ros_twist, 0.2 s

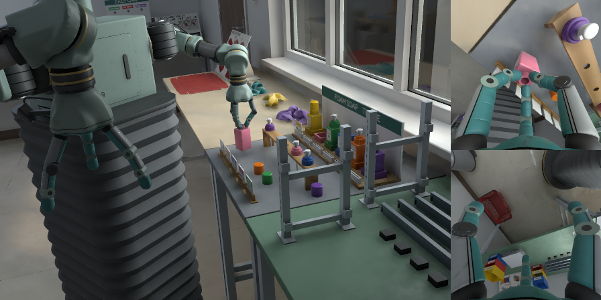R 437 -284 334, 0 0 -100, 0 100 0, 142, tips 0 -82 147, 71 41 147, -71 41 147. L 42 548 107, 0 0 -100, 69 72 0, 16, tips 0 15 146, 15 -8 146, -15 -8 147. Base. Camera 1024 -613 620, -63 68 -37, 76 65 -9

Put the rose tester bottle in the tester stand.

right_twist: {linear: {x: 0.000, y: 0.000, z: 0.000}, angular: {x: 0.00, y: 0.00, z: 0.00}}
right_gripper: {position: 0.142}
right_thumb: {thumb_x: 0.000, thumb_y: 0.000, thumb_z: 0.000}
right_index: {index_x: 0.000, index_y: 0.000, index_z: 0.000}
right_middle: {middle_x: 0.000, middle_y: 0.000, middle_z: 0.000}
left_twist: {linear: {x: 0.015, y: 0.014, z: 0.194}, angular: {x: 0.00, y: 0.01, z: 0.11}}
left_gripper: {position: 0.001}
left_thumb: {thumb_x: 0.000, thumb_y: 0.000, thumb_z: 0.000}
left_index: {index_x: 0.000, index_y: 0.000, index_z: 0.000}
left_middle: {middle_x: 0.000, middle_y: 0.000, middle_z: 0.000}
cmd_vel: {linear: {x: 0.000, y: 0.000}, angular: {z: 0.00}}
